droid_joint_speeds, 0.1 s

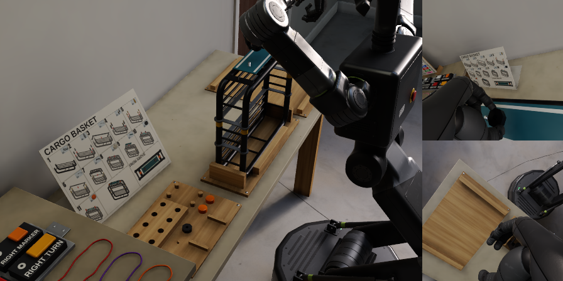R joints 136 72 -102 115 -76 98 37, 431 -349 392, 79 8 -61, -61 -6 -79, 41, tips 15 19 124, 24 75 125, 6 75 125, -10 40 66, -21 39 60. L joints 143 21 -99 109 103 -106 120, 391 83 437, 0 1 -100, -75 -66 -1, 14, tips 15 -26 125, 15 -66 126, 7 -45 63, -10 -43 56, -22 -42 51. Torso joints 243. Base. Camera -310 1408 1180, 44 -67 -60, -83 -55 0

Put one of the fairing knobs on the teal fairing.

[0.00, 0.00, 0.00, 0.00, 0.00, 0.00, 0.00, 0.56, 0.000, 0.000, 0.000, 0.000, 0.000, 0.000, 0.000, 0.000, 0.000, 0.000, 0.000, 0.000, 0.000, 0.000, 0.000, -0.09, -0.80, 0.00, -0.75, 0.16, -0.16, 0.34, 1.00, 0.000, 0.000, 0.000, 0.000, 0.000, 0.000, 0.000, 0.000, 0.000, 0.000, 0.000, 0.000, 0.000, 0.000, 0.000, 0.000, 0.000, 0.000, 0.00]
